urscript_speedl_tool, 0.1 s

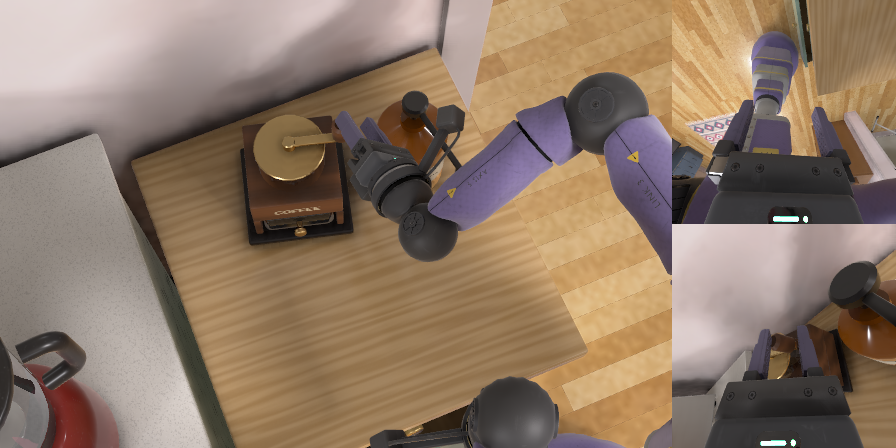R 1 1108 526, -42 30 86, 72 68 11, 30. L 120 986 133, 0 100 0, 2 0 100, 68. Camera 1301, -2 94 34, 100 2 0

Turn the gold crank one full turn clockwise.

speedl(in_tool([-0.026, 0.002, -0.040, 0.00, 0.00, 0.00]), a=5) # right
rq_move(154) # right
speedl(in_tool([0.000, 0.000, 0.000, 0.00, 0.00, 0.00]), a=5) # left
rq_move(0) # left
